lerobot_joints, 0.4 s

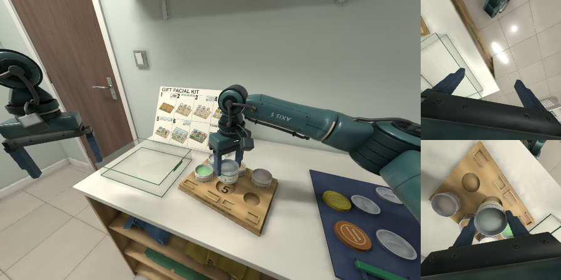R joints 96 20 -82 88 -85 100 -142, 472 -50 105, 1 0 -100, -51 86 0, 64. L joints 143 65 -125 105 -67 99 -115, 399 350 174, 0 0 -100, -50 87 0, 110. Torso joints 248. Base. Camera 120 1 401, 87 1 -49, 1 -100 0
{"right_j1.pos": 96.1, "right_j2.pos": 20.2, "right_j3.pos": -81.8, "right_j4.pos": 88.2, "right_j5.pos": -84.9, "right_j6.pos": 100.4, "right_j7.pos": -141.7, "right_grip.pos": 58, "left_j1.pos": 142.7, "left_j2.pos": 65.3, "left_j3.pos": -125.2, "left_j4.pos": 105.1, "left_j5.pos": -67.2, "left_j6.pos": 98.7, "left_j7.pos": -115.1, "left_grip.pos": 100, "t1.pos": 247.7, "forward.pos": 0.0, "left.pos": 0.0, "turn_left.pos": 0.0}

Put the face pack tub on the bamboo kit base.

{"right_j1.pos": 95.0, "right_j2.pos": 20.2, "right_j3.pos": -82.3, "right_j4.pos": 88.6, "right_j5.pos": -85.8, "right_j6.pos": 99.2, "right_j7.pos": -141.3, "right_grip.pos": 53, "left_j1.pos": 142.7, "left_j2.pos": 65.3, "left_j3.pos": -125.2, "left_j4.pos": 105.1, "left_j5.pos": -67.2, "left_j6.pos": 98.7, "left_j7.pos": -115.1, "left_grip.pos": 100, "t1.pos": 247.7, "forward.pos": -0.1, "left.pos": 0.1, "turn_left.pos": 0.0}
